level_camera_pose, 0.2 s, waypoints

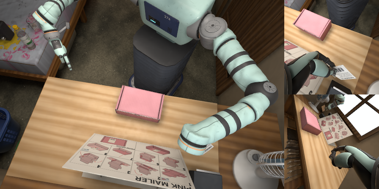R -330 699 453, -1 98 -20, 41 -18 -90, 0, tips 27 66 80, 24 92 102, 4 34 54. L 244 662 81, 70 67 -23, 55 -72 -43, 0, tips 13 -40 103, 18 -45 105, 3 -38 103. Base. Camera 1600, 4 92 39, 100 -5 0
R418675363499598480541482410000t500500500i500500500m500500500 L561666270570567477555428457000t500500500i500500500m500500500 B500500500

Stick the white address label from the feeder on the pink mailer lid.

R429676359499598480549483415000t500500499i500501500m500499500 L555667278572569494566430474000t502480489i498517491m501503499
